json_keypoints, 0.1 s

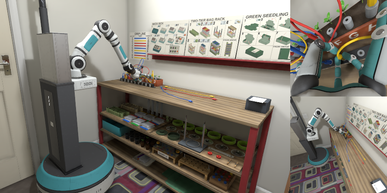R 734 -16 839, 83 13 -55, -54 -8 -84, 15, tips 0 -14 133, 113 -36 129, 11 12 134, -11 12 134, -113 -36 129. Base. Camera -623 -1312 1173, 71 65 -27, 68 -74 2
{"arm": {"points": [635.3, -31.1, 905.1, 743.9, -14.1, 853.8, 724.8, -17.1, 824.4], "thumb": [0.0, -14.2, 132.9], "index": [112.7, -36.2, 128.9], "middle": [11.5, 11.6, 133.6], "ring": [-11.5, 11.7, 133.8], "little": [-113.1, -36.5, 128.6]}, "base": [0.0, 0.0, 0.000]}

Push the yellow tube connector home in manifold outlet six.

{"arm": {"points": [634.2, -30.8, 898.0, 747.1, -13.0, 853.4, 719.4, -17.1, 810.8], "thumb": [0.0, -20.8, 132.8], "index": [112.9, -36.2, 128.7], "middle": [-2.5, 27.1, 129.6], "ring": [1.5, 25.7, 129.7]}, "base": [-0.1, -0.1, -0.001]}
